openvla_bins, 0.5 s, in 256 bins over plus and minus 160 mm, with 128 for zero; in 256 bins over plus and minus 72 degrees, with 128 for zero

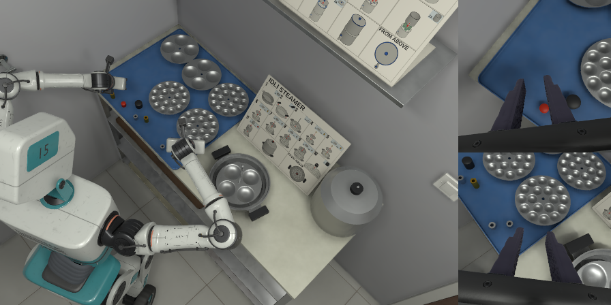R -153 -41 1565, -3 -13 99, 100 6 4, 38. L -465 -291 1743, 1 -13 99, 99 12 1, 32. Base. Camera 2394, 6 -46 -88

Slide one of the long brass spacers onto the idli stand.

129 129 128 128 128 128 76 130 128 128 128 129 129 63 128 128 137
